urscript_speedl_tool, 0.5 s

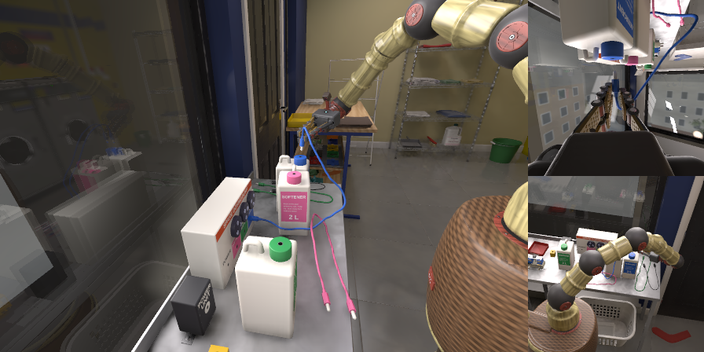R 128 252 817, -63 19 -75, 77 3 -64, 14. Camera 539, -2 44 90, 100 5 0

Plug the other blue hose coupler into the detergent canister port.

speedl(in_tool([0.024, -0.004, 0.006, 0.00, 0.00, 0.00]), a=5)
rq_move(254)
